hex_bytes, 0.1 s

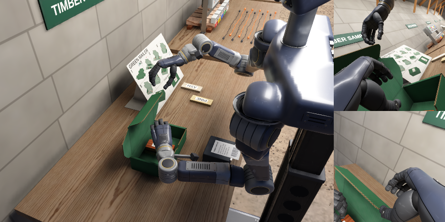R -33 620 940, -33 88 -35, -93 -36 -2, 34, tips 15 24 124, 21 72 125, 4 74 125, -12 73 121, -28 75 109. L -18 780 820, -10 64 76, 9 77 -64, 46, tips 15 -14 125, 21 -74 126, 4 -76 126, -12 -75 122, -27 -76 109. Base. Camera 1767, -1 63 78, 100 1 0

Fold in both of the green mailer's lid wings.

6F578F7937C38F08C9A018008008008008008008008008008008008008008008007E288C6FA7FE84F8308858008008008008157FA80080C7F9800800800800800800800800800
